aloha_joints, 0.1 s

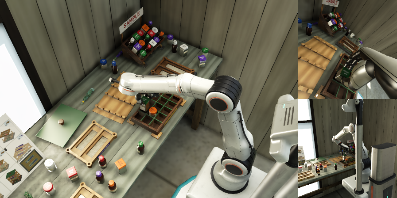R joints -4 15 103 -64 83 86, 592 -99 127, -1 0 -100, 0 -100 0, 35, tips 21 38 176, 34 93 178, 8 94 177, -14 60 80, -31 59 73. Torso joints 447. Base. Camera 60 653 1288, 35 -52 -78, -83 -55 -1
[-0.066, 0.269, 1.794, -1.109, 1.449, 1.507, 0.26, 0.021, 0.038, 0.176, 0.034, 0.093, 0.178, 0.008, 0.094, 0.177, -0.014, 0.060, 0.080, -0.031, 0.059, 0.073, 0.447, 0.000, 0.000, 0.000]

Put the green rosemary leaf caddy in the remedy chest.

[-0.070, 0.278, 1.815, -1.115, 1.424, 1.544, 0.15, 0.023, 0.054, 0.172, 0.033, 0.085, 0.176, 0.008, 0.087, 0.175, -0.014, 0.060, 0.080, -0.030, 0.059, 0.073, 0.447, 0.000, 0.000, 0.000]
